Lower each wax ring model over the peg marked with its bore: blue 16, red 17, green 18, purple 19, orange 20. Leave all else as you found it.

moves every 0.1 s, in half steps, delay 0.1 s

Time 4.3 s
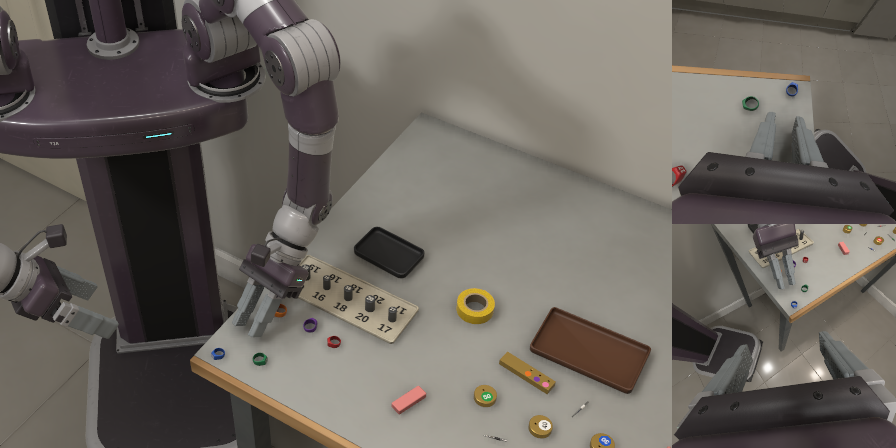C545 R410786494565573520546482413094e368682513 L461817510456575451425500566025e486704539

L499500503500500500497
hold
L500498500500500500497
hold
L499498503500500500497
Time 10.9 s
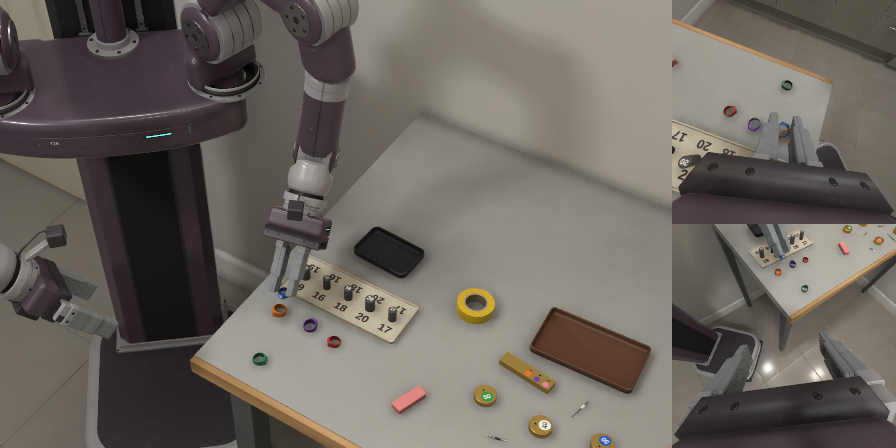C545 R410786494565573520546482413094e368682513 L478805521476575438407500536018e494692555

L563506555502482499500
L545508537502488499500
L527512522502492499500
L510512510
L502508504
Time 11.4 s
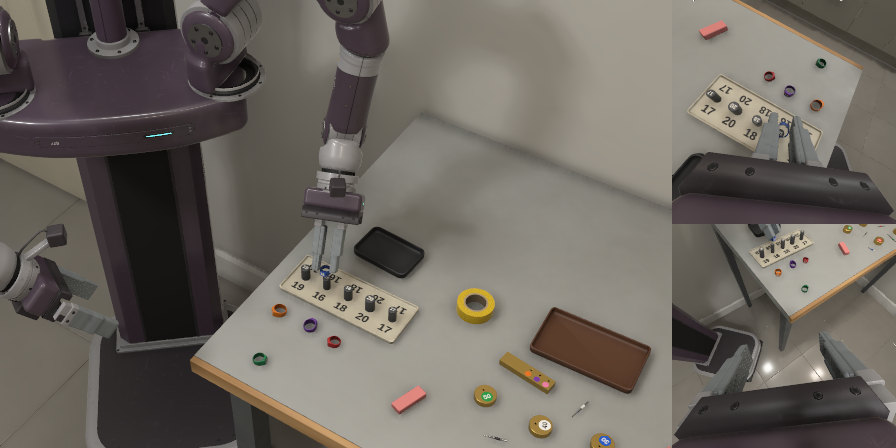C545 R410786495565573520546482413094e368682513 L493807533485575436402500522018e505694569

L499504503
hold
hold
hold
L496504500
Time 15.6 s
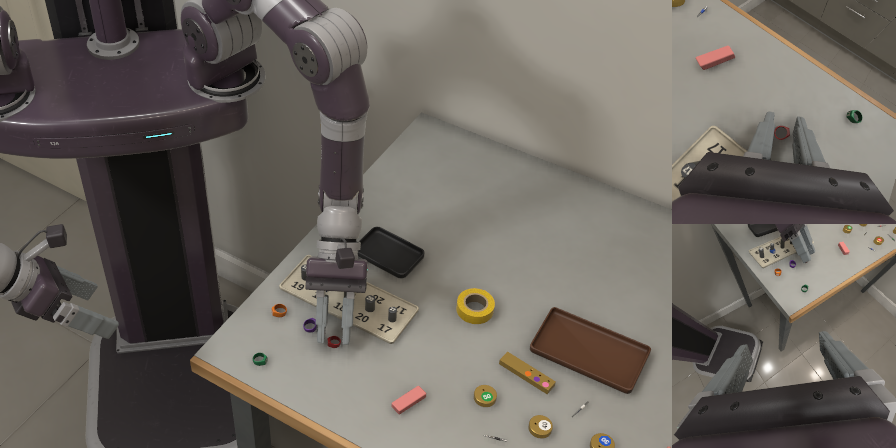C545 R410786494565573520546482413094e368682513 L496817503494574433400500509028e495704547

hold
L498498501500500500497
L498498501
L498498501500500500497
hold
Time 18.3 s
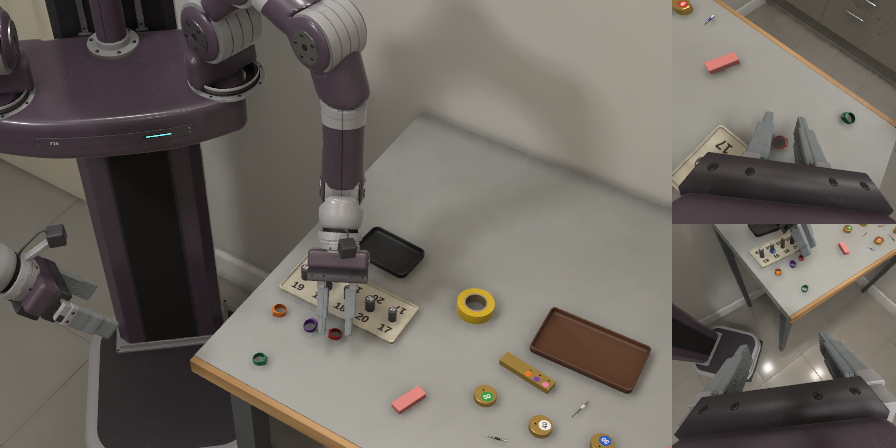C545 R410786494565573520546482413094e368682513 L497812504494574433400500509031e495700548

hold
L499488507499502498500
L499480512499504498500
L500490518500506500500
L501506522500506500500
L501510515500504500500
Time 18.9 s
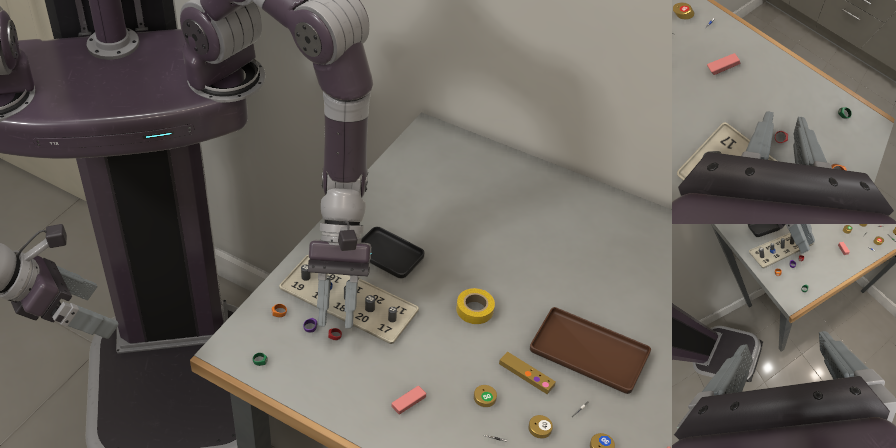C545 R410786495565573520546482413094e368682513 L497810507492574433401500512031e496698550

L500508504
L498504501
L496500502
hold
hold
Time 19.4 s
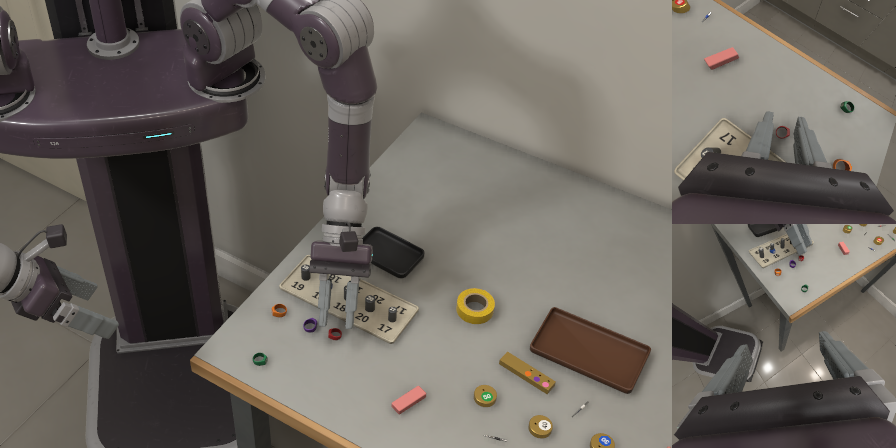C545 R410786494565573520546482413094e368682513 L497812508491574433401500513031e498700551

L496508500
L495518498
L495520498
L497516499502500499497
L498510501502500499496
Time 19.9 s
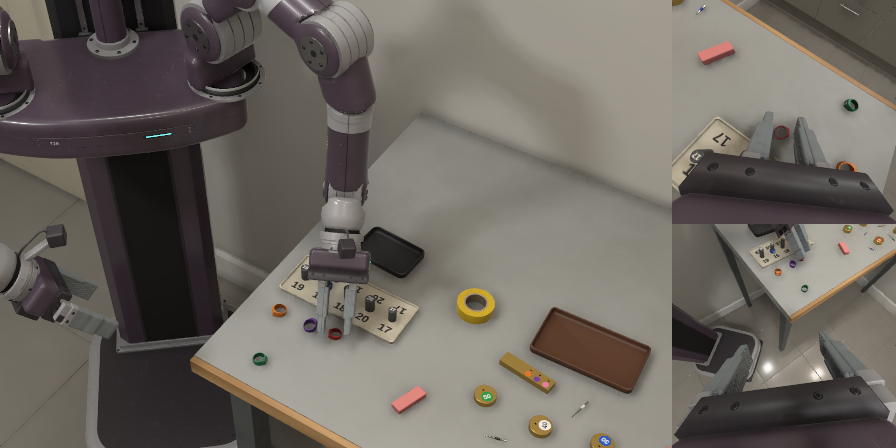C545 R410786494565573520546482413094e368682513 L496816507491574433401500513031e498704550

L499504503500500500497
L497502504
L498500501500500500497
L498498501
L498498501500500500497
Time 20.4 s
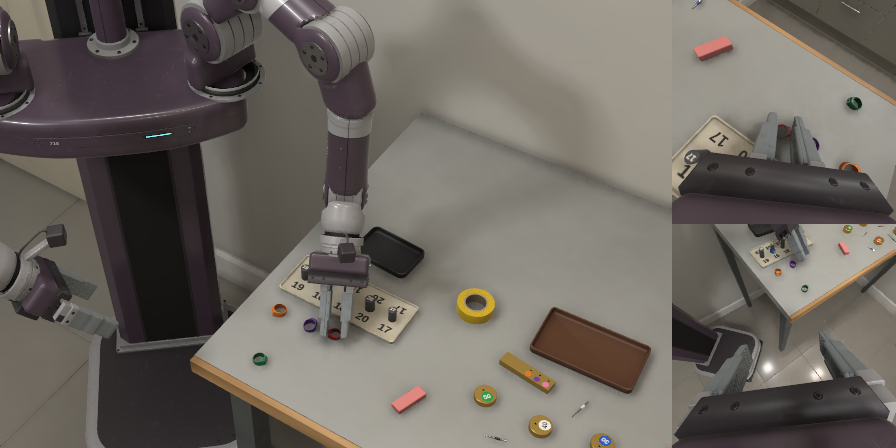C545 R410786495565573520546482413094e368682513 L496817507491574434401500513022e498705549

hold
L499498503
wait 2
L498482501
L502464504
L521448509
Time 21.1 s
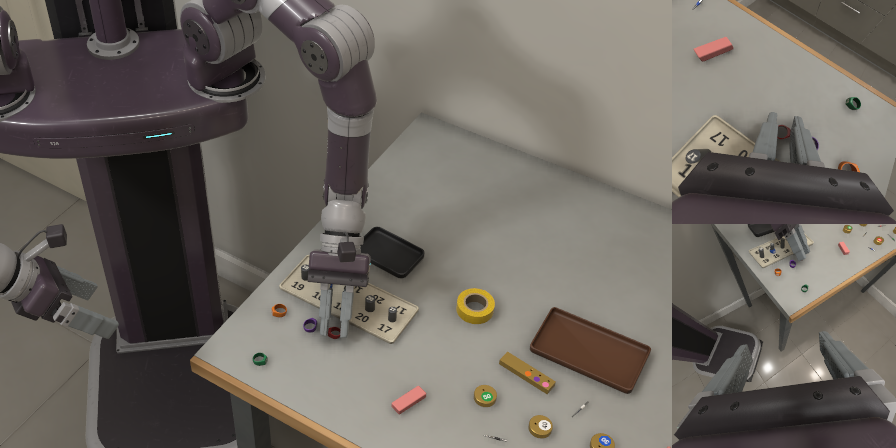C545 R410786494565573520546482413094e368682513 L496816507491574434401500513021e498704550

L542440516500502500500
L565458524500504500500
L580480530500504500500
L576496527500504500500
L560504523
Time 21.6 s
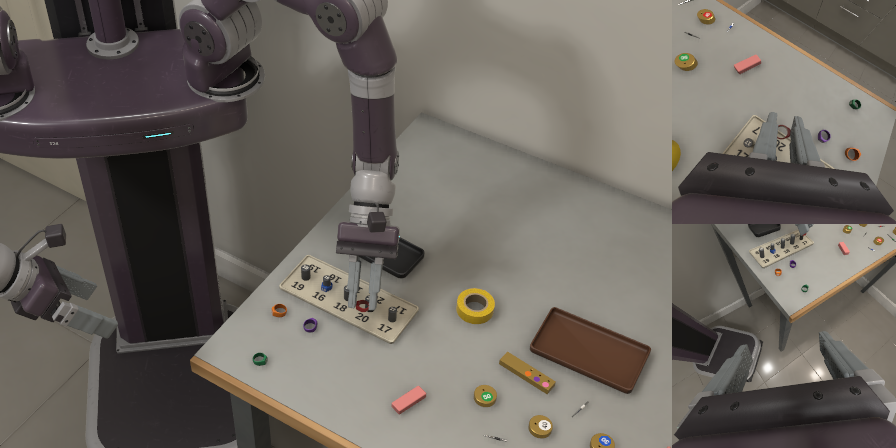C545 R410786495565573520546482413094e368682513 L510805512490574434401500515021e504694558

L539508513
L520510508
L506510503
L501506502
hold
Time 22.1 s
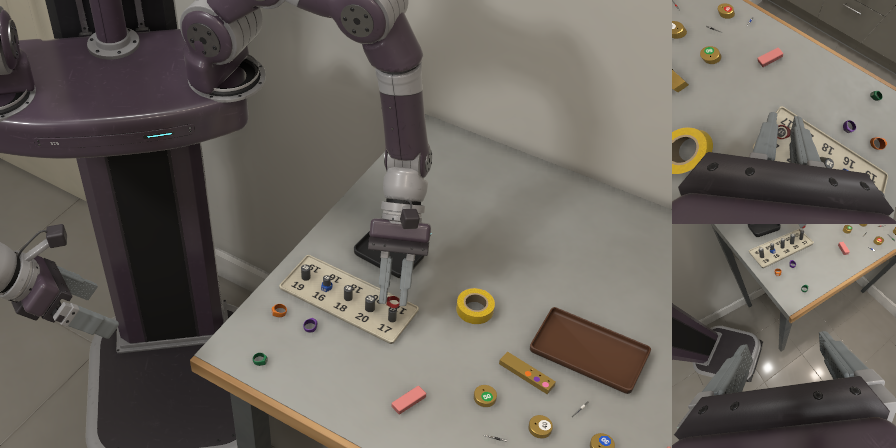C545 R410786495565573520546482413094e368682513 L520808515489574434401500516021e511698562

hold
hold
L496506500
L493512499
L496516500
L498518501
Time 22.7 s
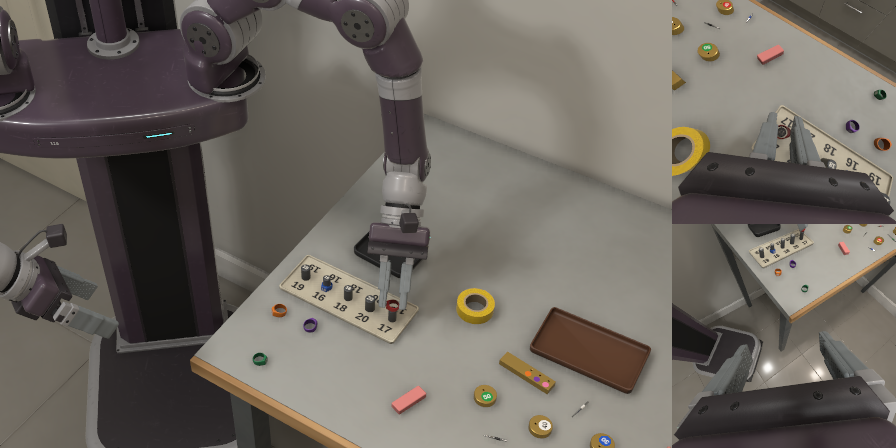C545 R410786495565573520546482413094e368682513 L520810515489574434401500516021e511700561

L498522501
L498522501
L498516501
L497510504
L497504504
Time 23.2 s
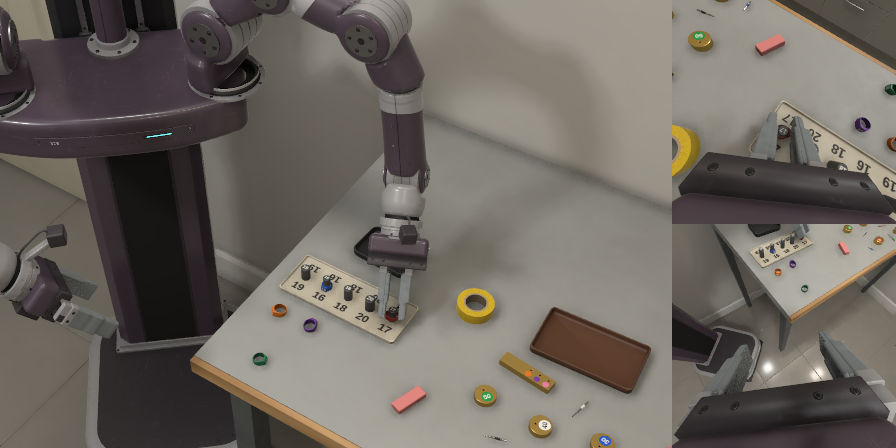C545 R410786495565573520546482413094e368682513 L520816514489574434401500516021e512705561

hold
hold
L498498501500502500506
hold
hold
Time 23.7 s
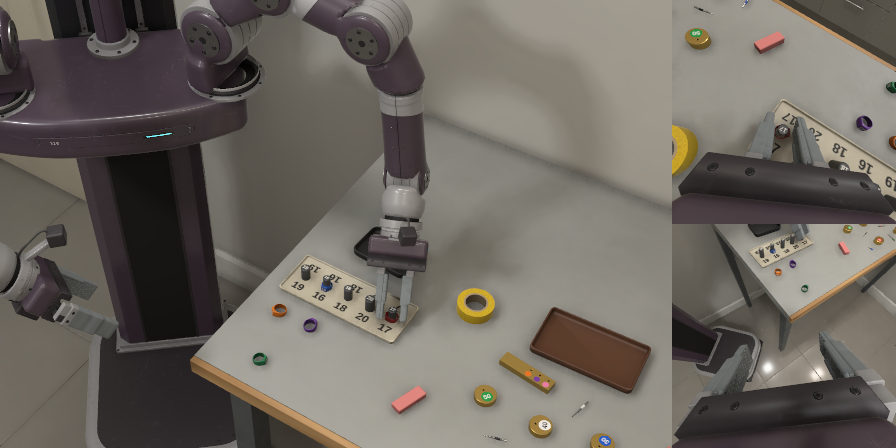C545 R410786495565573520546482413094e368682513 L519817515488574434401500517027e512706561

hold
L498484501
L498458501
L482446496500502500504
Re500502500 L454450486500506500500e475452484
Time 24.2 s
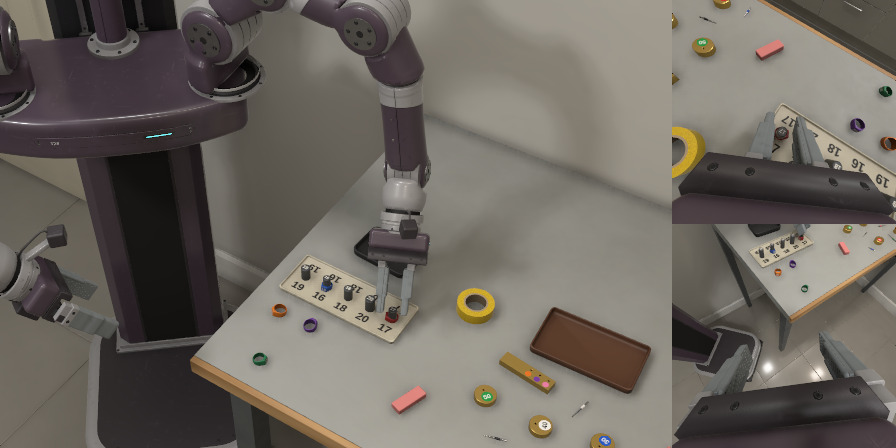C545 R410786495565573520546482413094e368682513 L519811514489574434401500517028e512702561

L430466476500510500500
L414482471500512500500
L405492467500512500500
L403496468498512501500
L403498468498514501500
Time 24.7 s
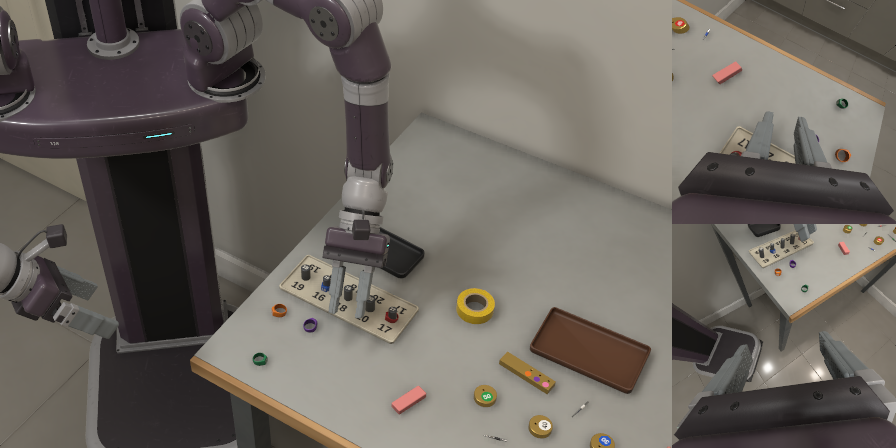C545 R410786494565573520546482413094e368682513 L499805507483575436403501526031e501693553

L403498468500514500500
L404502469500512500500
L406508469499512503500
L420516473499512503500
L442526481498508501500
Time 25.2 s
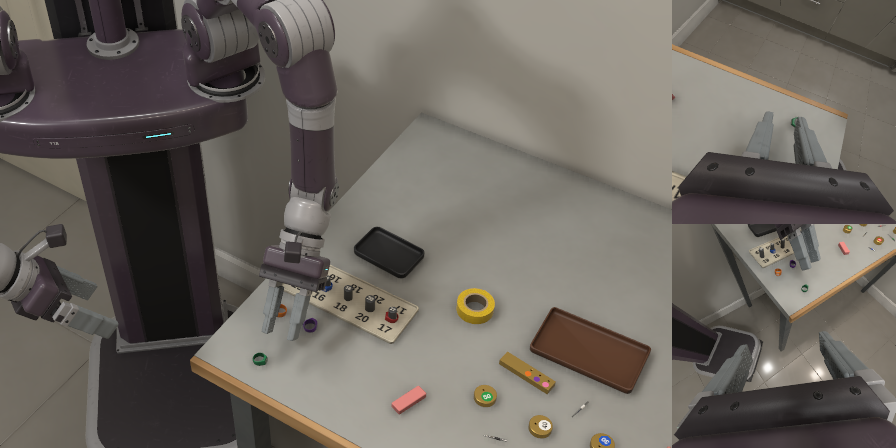C545 R410786495565573520546482413094e368682513 L473807498476575438407500537031e485694542

L465526489498506501500
L485518497
L496510502
hold
hold
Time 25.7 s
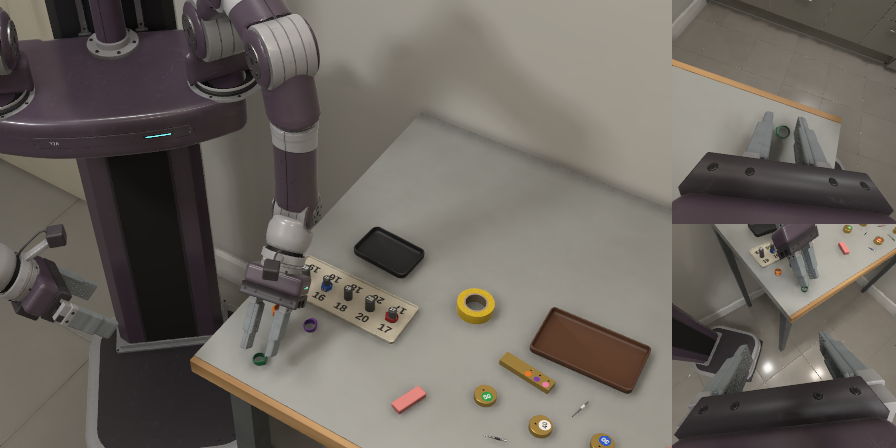C545 R410786495565573520546482413094e368682513 L467812495473574439409500540031e480700537

L498498501
hold
L498504501
L496512500
L493518499
L495520498
L496514502502500499497
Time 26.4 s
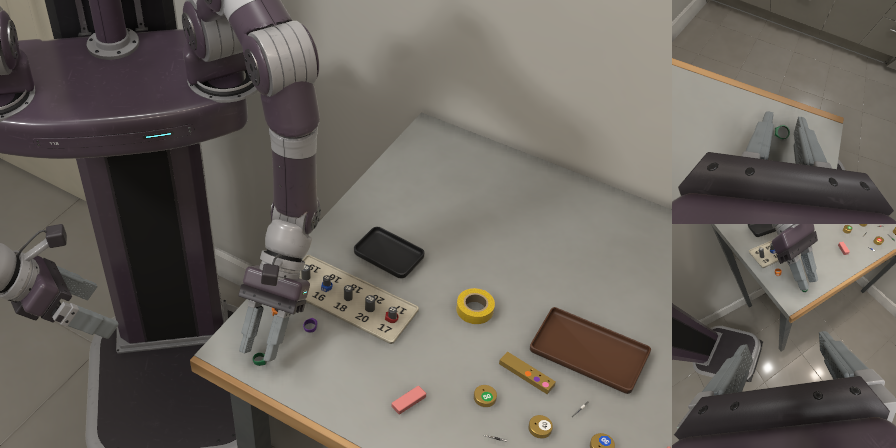C545 R410786495565573520546482413094e368682513 L466815495473574439409500540031e479703536

L499508503
L499504503500500500497
hold
L498498501500500500497
hold
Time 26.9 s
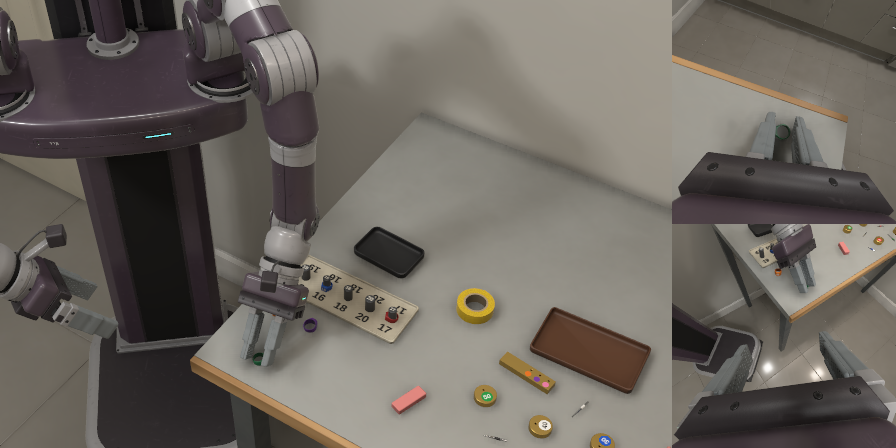C545 R410786495565573520546482413094e368682513 L466818495473575439409500541025e479705535

L501498502500500500497
hold
hold
hold
L498484501
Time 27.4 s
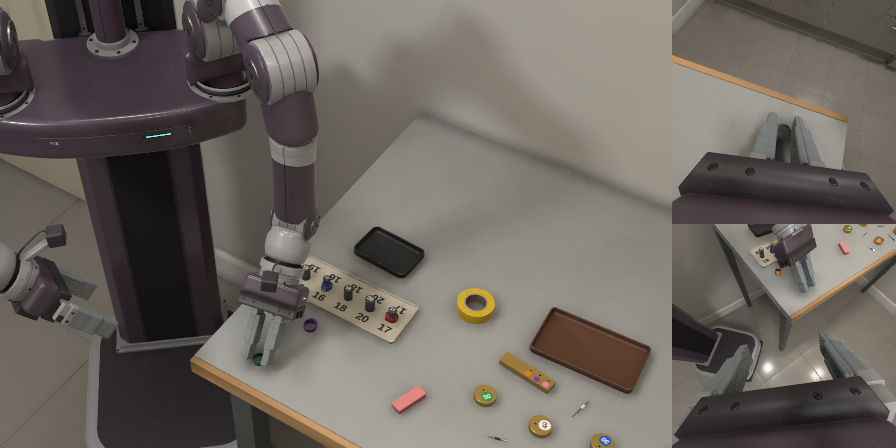C545 R410786495565573520546482413094e368682513 L466817495473575439409500541022e479705535

L503466505499498498500
L519448519499494498500
L538442537500492500500
L557458551500492500500
L571480560500490500500
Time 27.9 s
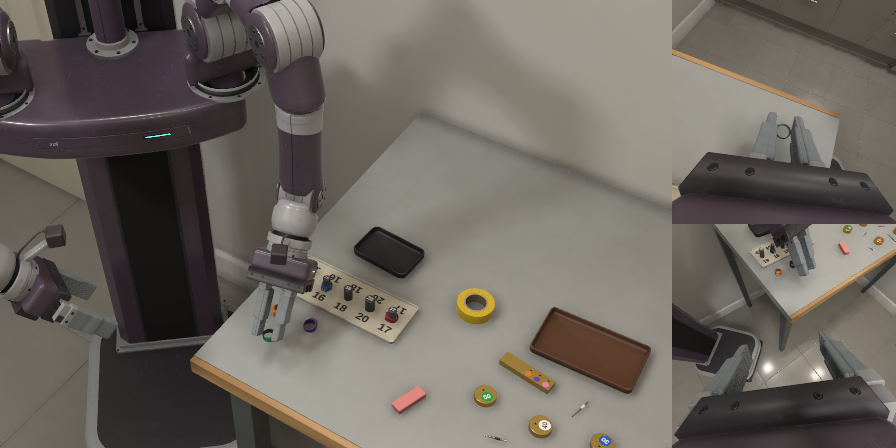C545 R410786495565573520546482413094e368682513 L472806500476575438407501536022e481695541

L575492564500490500500
L575498564500490500500
L576502566500490500500
L572502566500490500500
L562502557502492499500
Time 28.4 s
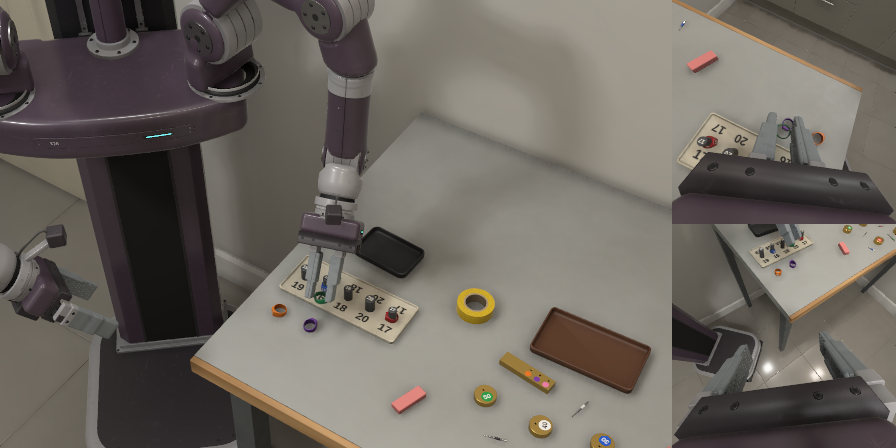C545 R410786494565573520546482413094e368682513 L492805518482574435404500527022e498693556

L550506546502494499500
L533510532502496499500
L519512519
L509510509
L502506504500498500500
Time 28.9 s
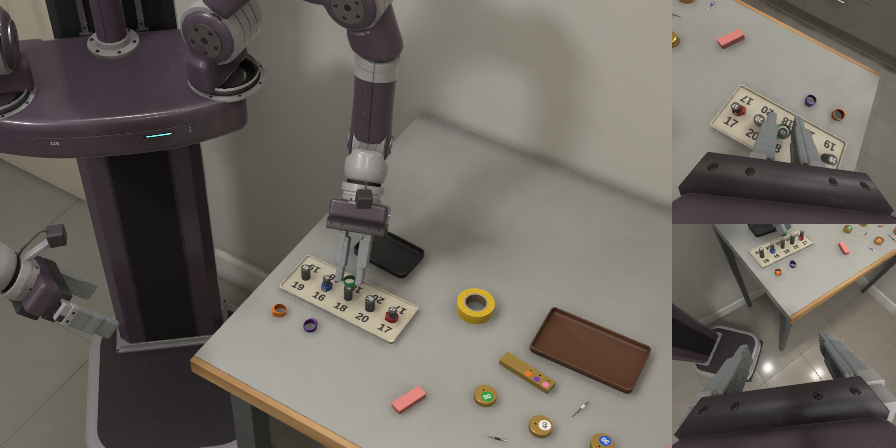C545 R410786495565573520546482413094e368682513 L503807527484575435403500524022e507695567

L498504501
L498500501
hold
hold
L494502501
L491508500
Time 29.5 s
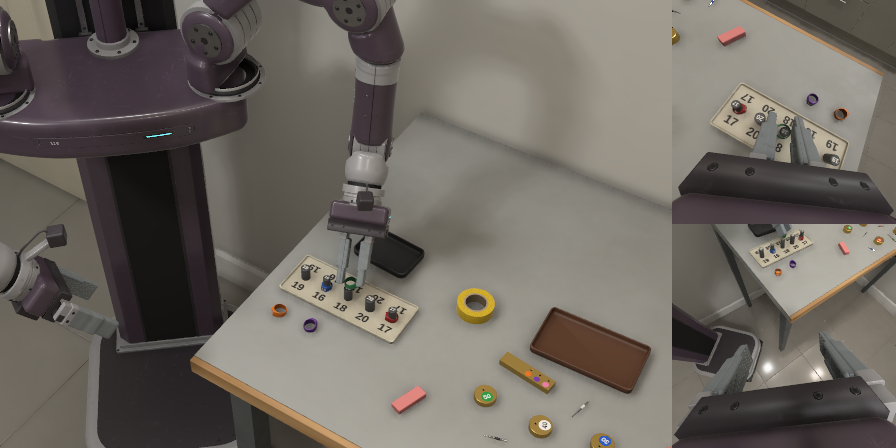C545 R410786495565573520546482413094e368682513 L503808527485575435403500523022e507696567

L494514501
L496518502
L498522501
L498524501
L496518502
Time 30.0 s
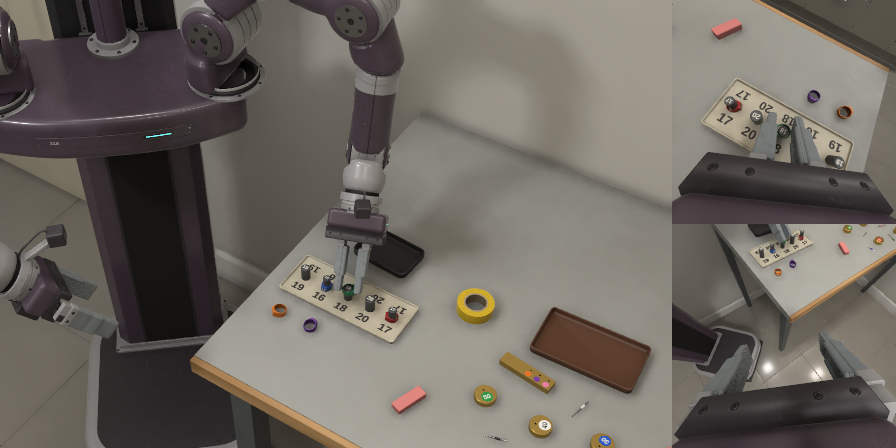C545 R410786495565573520546482413094e368682513 L502813526485575435403500523022e508701566

L499510503
hold
hold
hold
L498498501500500500506
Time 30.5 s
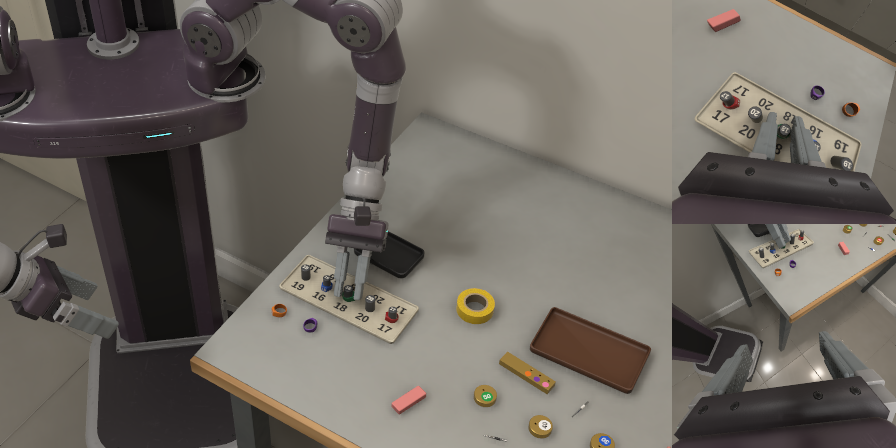C545 R410786495565573520546482413094e368682513 L502816526485575435403500523022e509704565

hold
hold
hold
L498484501
Re500502500 L498460501e496462500
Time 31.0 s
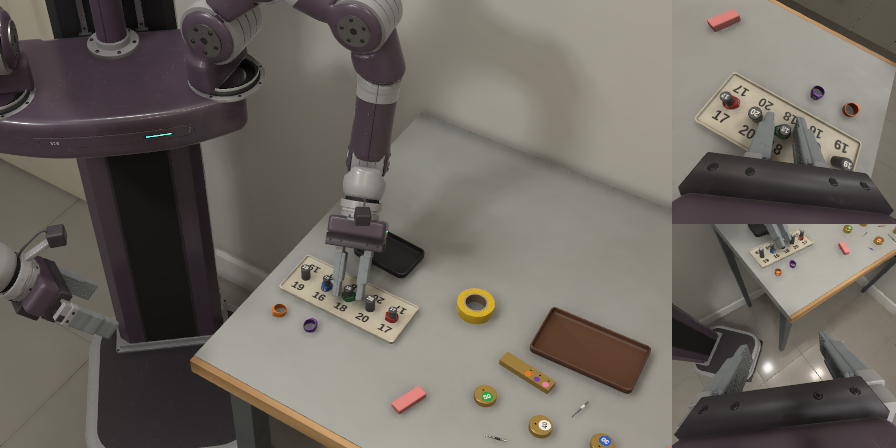C545 R410786495565573520546482413094e368682513 L502816526484575435403500523028e509704565

L486448491499504498505e485452492
Re502500499 L465450473500508500500e470452473
L446466454502512499500
L435490442502514499500
L439510446500514500500
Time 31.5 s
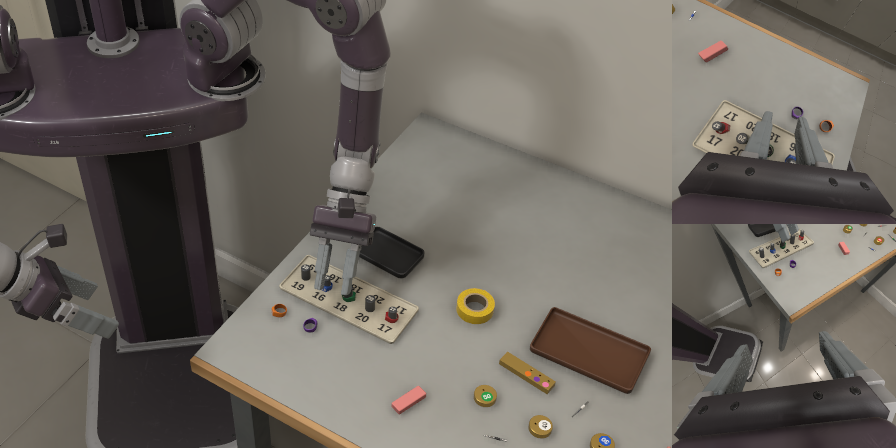C545 R410786495565573520546482413094e368682513 L494806519481576437404501529033e502693560

L457528466500510500500
L475530484498506501500
L489522497
L496510502
L498502501
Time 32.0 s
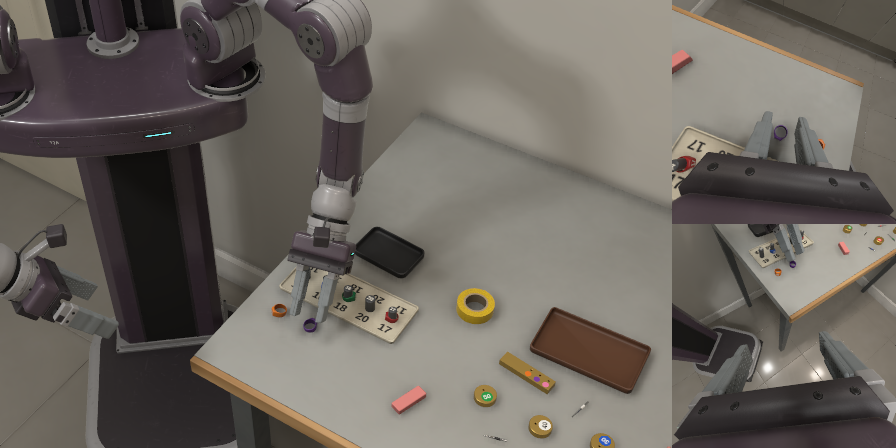C545 R410786495565573520546482413094e368682513 L486812512477575439407500536033e497699550

hold
hold
hold
L498508501
L499518498
L499520498
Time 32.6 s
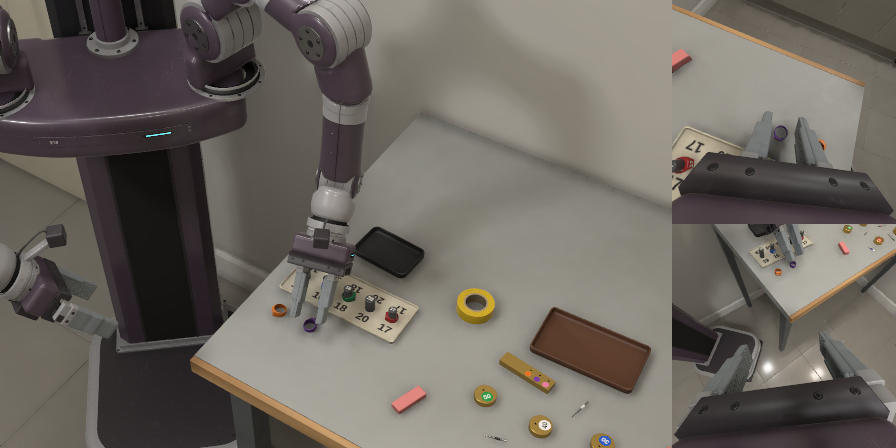C545 R410786495565573520546482413094e368682513 L485813512477575438406500535033e497700550

L497516499502500499497
L498512501
L498506501500500500497
hold
L499498503500500500497
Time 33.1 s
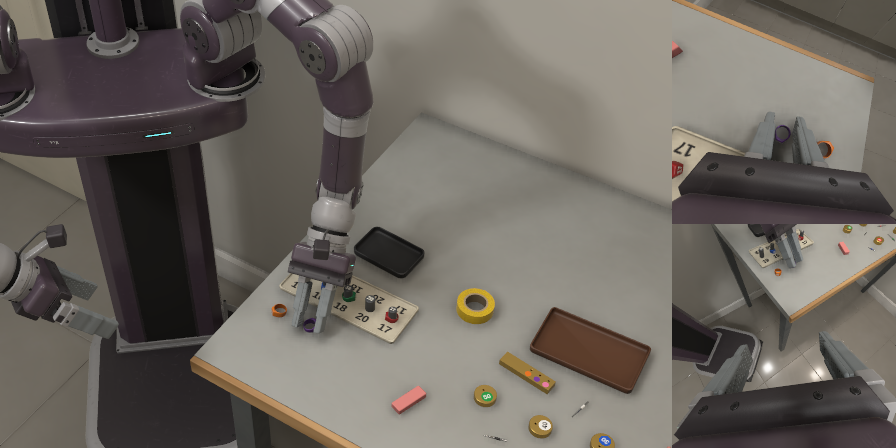C545 R410786495565573520546482413094e368682513 L485817511477576439407500536027e498704548

hold
L498498501500500500497
hold
L498498501500500500497
hold
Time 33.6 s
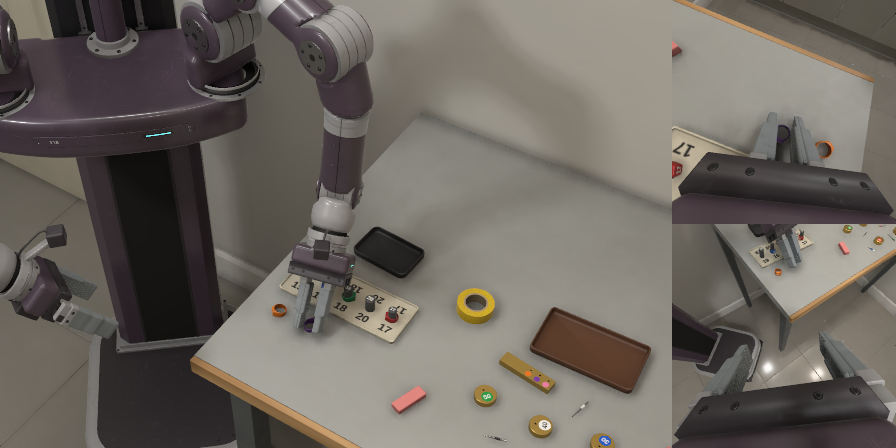C545 R410786495565573520546482413094e368682513 L485817511477576439407500536021e498704548

hold
L499482503499498498496
L499464507499496498508
L497446529500492500500
L497440554501486502500
L496458577498482501500
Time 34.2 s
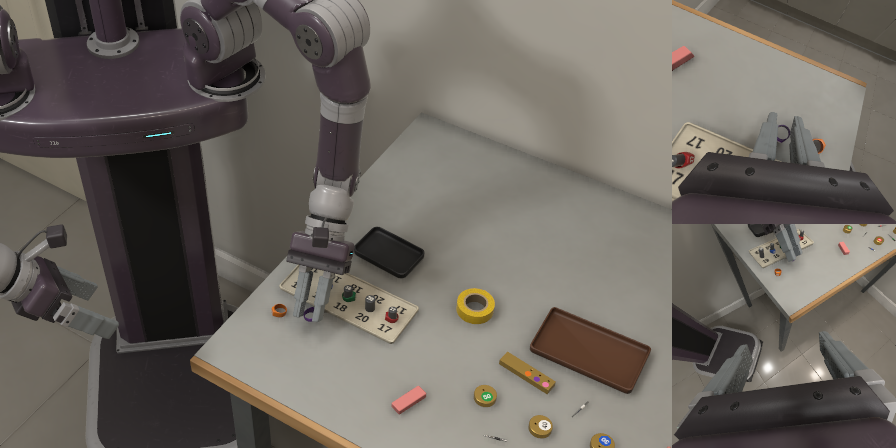C545 R410786494565573520546482413094e368682513 L486811514480576438405501532021e496697551

L496484590500480500500
L498498585501482502500
L497504572501486502500
L497510549502492499500
L496514531502496499500
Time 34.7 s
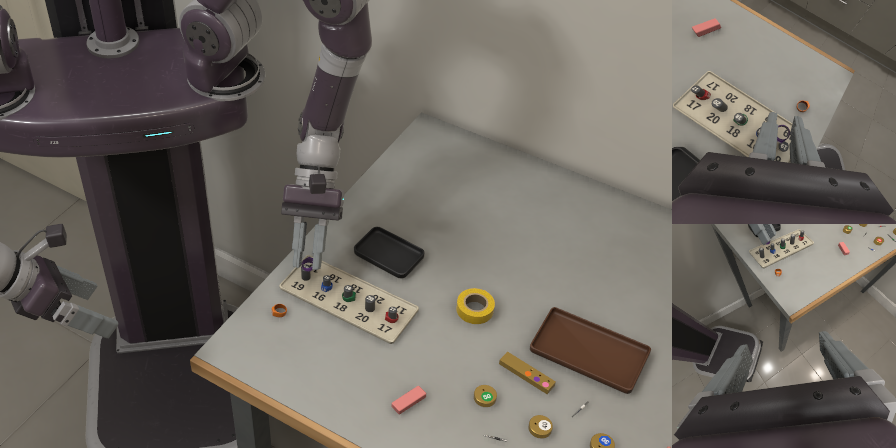C545 R410786495565573520546482413094e368682513 L485805535489575435401500516021e500693568

L497512515
L498508505
L496504502
hold
hold
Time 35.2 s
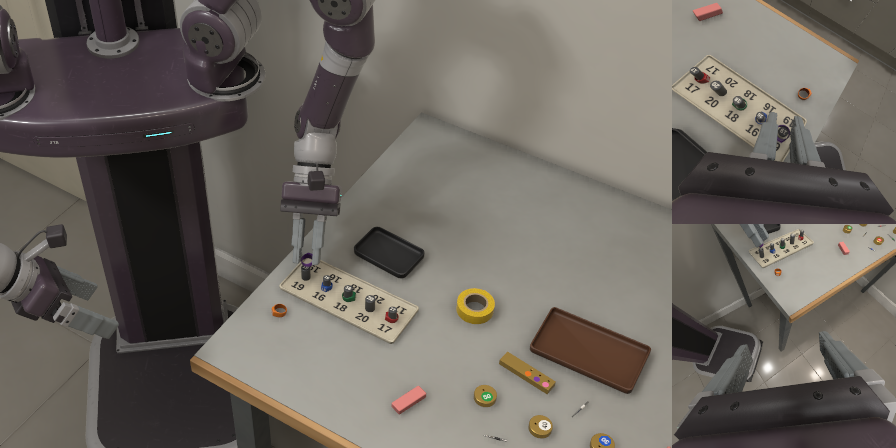C545 R410786494565573520546482413094e368682513 L484808538491576436401500514021e502696571

hold
L496506500
L492512498
L495514498
L497518499
L498522501
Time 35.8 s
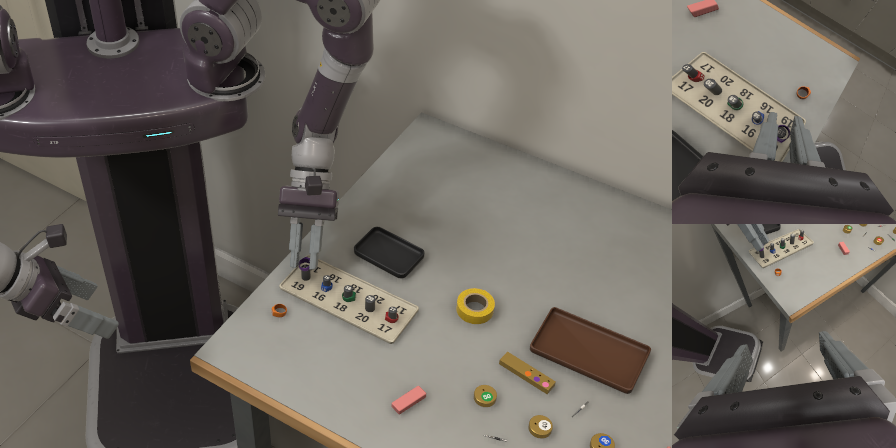C545 R410786495565573520546482413094e368682513 L483811538491576436401500514021e502699570

L499524503
L499518503
L499510503
L499504503
hold
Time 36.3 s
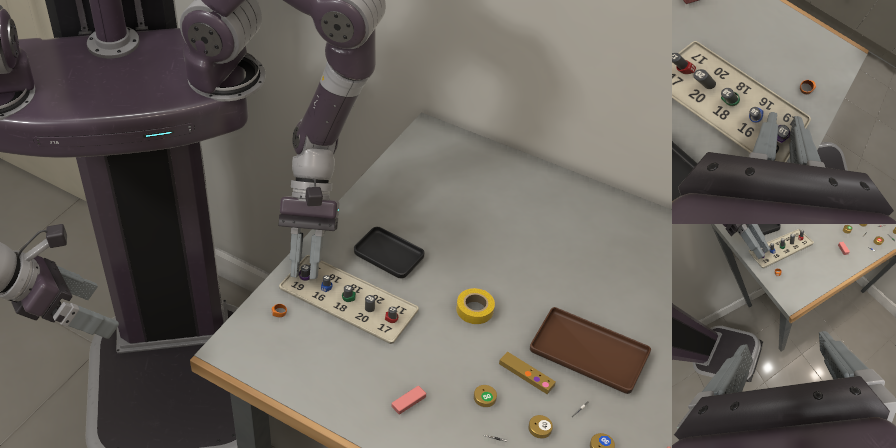C545 R410786495565573520546482413094e368682513 L483816538491576435401500514021e503705569

hold
L498498501500498500510
L498498501500498500505
hold
hold
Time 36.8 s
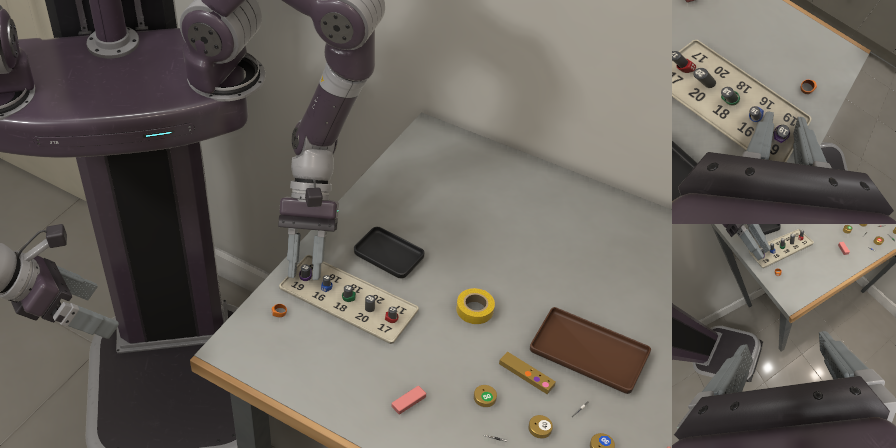C545 R410786495565573520546482413094e368682513 L483816538491576435401500513026e503705569

L499484503
L499460503
L490448490500500500508
L478450467498500501500
L465466444e433466447
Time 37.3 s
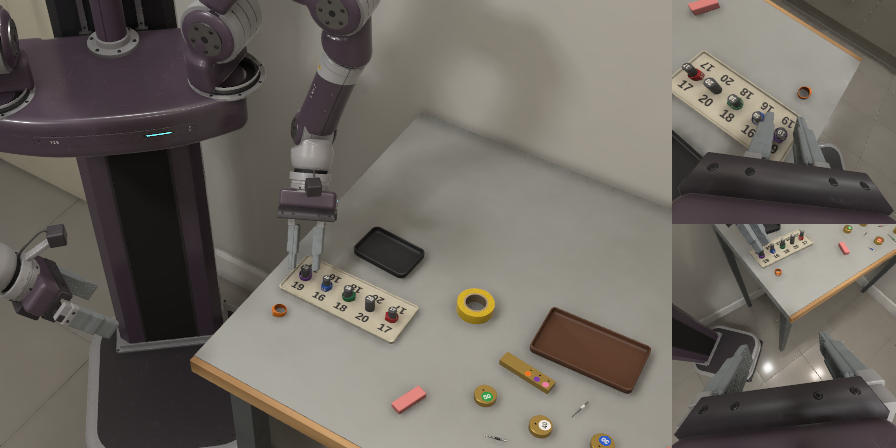C545 R410786495565573520546482413094e368682513 L483810537492576436401500513034e500698569

Re498502501 L455490429497500499500e407488445
Re499500498 L458510434496498500500e420512457
L471524459
L485528481
L494520494
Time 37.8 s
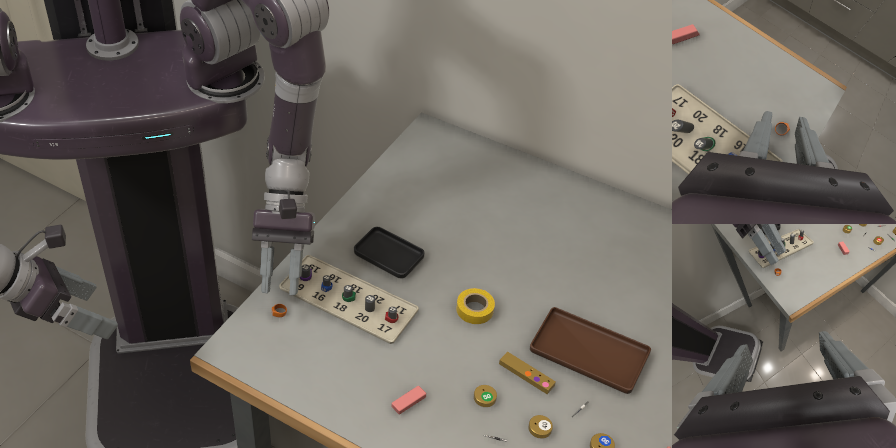C545 R410786494565573520546482413094e368682514 L474809521492575434401500512034e482697556

L498510501
hold
hold
hold
hold
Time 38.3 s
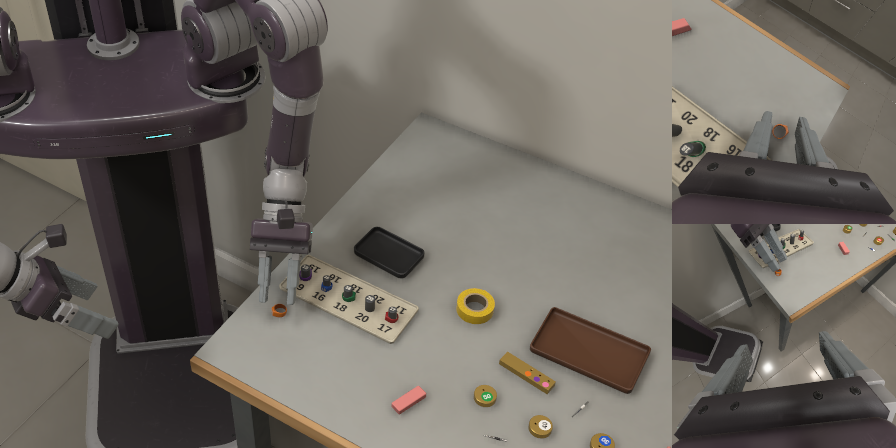C545 R410786495565573520546482413094e368682514 L473812520492575434401500512034e482700554

L500510500
L499518498
L499520498
L500518500500500500497
L500510500500500500496
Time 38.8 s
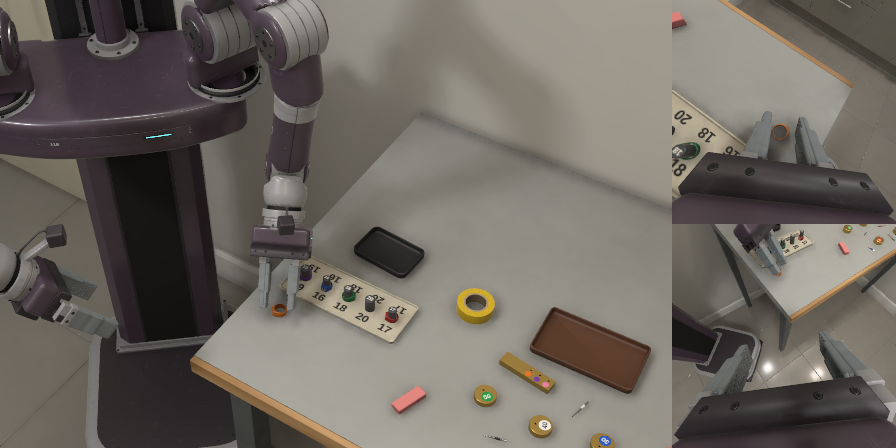C545 R410786494565573520546482413094e368682514 L473816520492575434401500512034e482703553

L501504502
L499502503500500500497
hold
L498498501500500500497
hold
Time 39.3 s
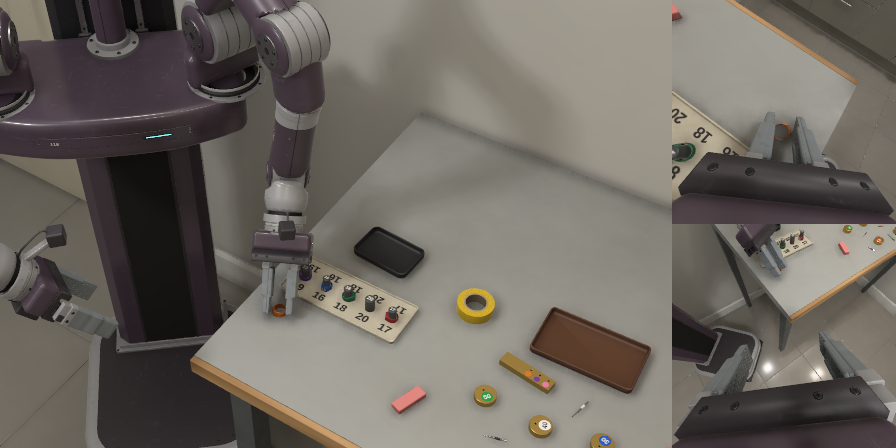C545 R410786495565573520546482413094e368682514 L473818520492575434401500512027e483705552

hold
hold
L499482503
L504464503
L526450502500502500500
L551444502500504500500
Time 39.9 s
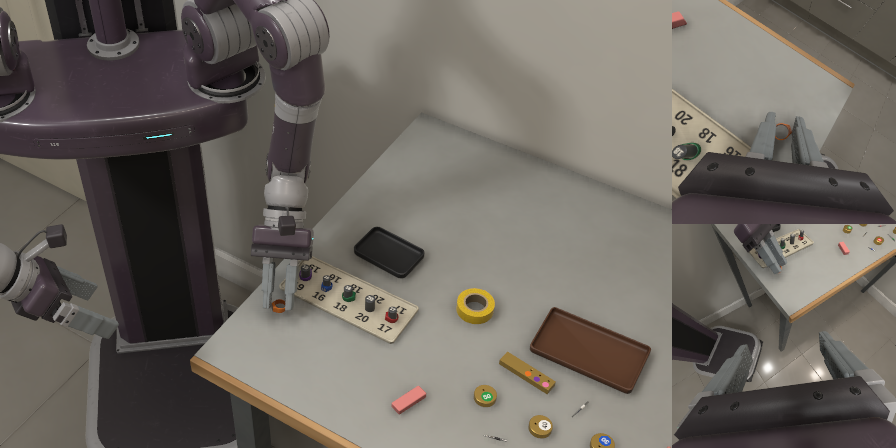C545 R410786494565573520546482413094e368682513 L474814520492575434401500512025e482701554

L574458503500506500500
L590478504500506500500
L599494506502506499500
L597500507
L582502506500504500500
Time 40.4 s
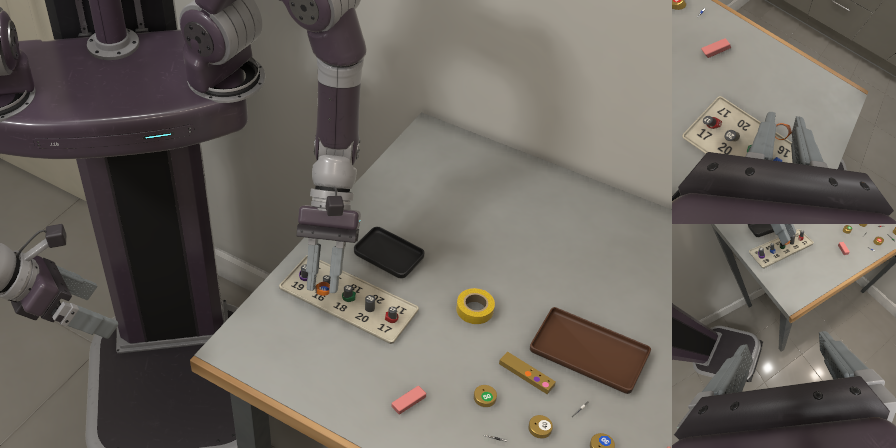C545 R410786495565573520546482413094e368682513 L494805520488575435402500517025e495693563

L565502504499504498500
L544506501
L523510501
L509510500
L502506499
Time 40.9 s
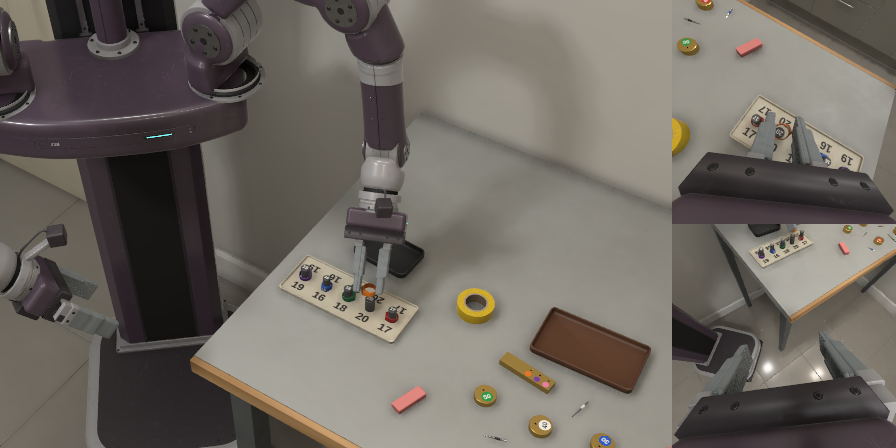C545 R410786495565573520546482413094e368682514 L510807521487575435402500520025e505696566

hold
hold
hold
hold
L495506503
L492514502
